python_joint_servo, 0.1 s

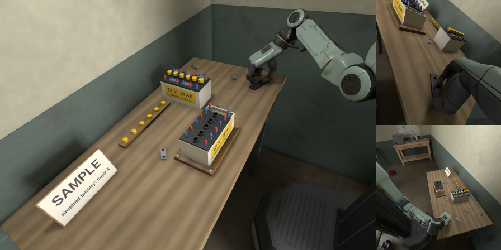R joints 48 7 97 37 -98 -74, 453 -225 12, -2 3 -100, 83 56 0, 4, tips 23 38 128, 25 70 130, 8 53 86, -13 49 76. Torso joints 678. Base. Camera 279 571 539, 42 -58 -70, -85 -52 -9
arm.servo_j([0.834, 0.122, 1.700, 0.650, -1.714, -1.289])
arm.gripper.move(0.004)
arm.move_thumb(0.023, 0.038, 0.128)
arm.move_index(0.025, 0.070, 0.130)
arm.move_middle(0.008, 0.053, 0.086)
arm.move_ring(-0.013, 0.049, 0.076)
torso.move(0.678)
base.move(0.000, 0.000, 0.000)

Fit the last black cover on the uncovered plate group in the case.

arm.servo_j([0.822, 0.109, 1.776, 0.650, -1.741, -1.221])
arm.gripper.move(0.000)
arm.move_thumb(0.023, 0.042, 0.126)
arm.move_index(0.025, 0.066, 0.128)
arm.move_middle(0.008, 0.053, 0.081)
arm.move_ring(-0.013, 0.049, 0.074)
